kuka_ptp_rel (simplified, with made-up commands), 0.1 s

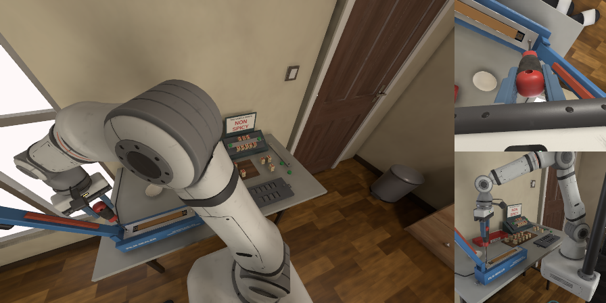R joints -55 19 98 0 62 -157, 353 421 262, 0 1 -100, -53 85 1, 31. Torso joints 486. Base. Camera 2 123 724, 70 -24 -67, -33 -94 0

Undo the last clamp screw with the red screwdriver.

PTP_REL {A1 0.02, A2 -0.09, A3 0.07, A4 -0.10, A5 -0.05, A6 12.71}
GRIP(0.0)
